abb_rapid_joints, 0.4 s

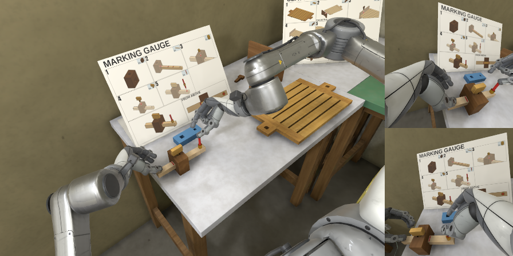R joints 87 37 -69 117 -138 70 -48, 548 133 93, 12 70 -71, 99 -17 0, 16, tips 15 28 134, 16 74 135, 7 47 80, -11 43 71. L joints 10 58 7 110 -94 64 -144, 540 287 49, 2 -71 -70, -100 -3 0, 29, tips 15 -28 134, 25 -73 135, 7 -74 136, -11 -74 131. Torso joints 532. Camera 75 395 584, 66 -34 -67, -52 -85 -8
T_ROB_R: MoveAbsJ [87.4,36.9,-69.0,117.0,-137.8,70.1,-48.0], vmax, fine, tool0;
T_ROB_R: g_MoveTo 16.1;
T_ROB_R: Set_thumb [14.9,28.0,133.9];
T_ROB_R: Set_index [16.2,73.6,135.2];
T_ROB_R: Set_middle [7.2,46.9,80.1];
T_ROB_R: Set_ring [-10.6,43.1,70.9];
T_ROB_L: MoveAbsJ [10.4,57.6,7.1,110.4,-94.5,64.0,-144.4], vmax, fine, tool0;
T_ROB_L: g_MoveTo 29.3;
T_ROB_L: Set_thumb [14.9,-28.0,134.1];
T_ROB_L: Set_index [24.9,-73.3,135.3];
T_ROB_L: Set_middle [6.8,-73.8,135.8];
T_ROB_L: Set_ring [-11.2,-74.1,131.2];
Set_torso [531.7];

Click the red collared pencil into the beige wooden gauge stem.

T_ROB_R: MoveAbsJ [86.0,36.2,-70.0,116.3,-139.6,69.3,-47.9], vmax, fine, tool0;
T_ROB_R: g_MoveTo 15.7;
T_ROB_R: Set_thumb [15.2,27.4,134.2];
T_ROB_R: Set_index [16.8,72.8,135.3];
T_ROB_R: Set_middle [7.1,47.2,80.2];
T_ROB_R: Set_ring [-10.6,43.2,70.4];
T_ROB_L: MoveAbsJ [9.7,56.6,6.1,109.4,-95.1,63.1,-146.0], vmax, fine, tool0;
T_ROB_L: g_MoveTo 29.5;
T_ROB_L: Set_thumb [15.3,-28.1,134.5];
T_ROB_L: Set_index [24.8,-73.6,135.6];
T_ROB_L: Set_ring [-11.3,-74.8,131.2];
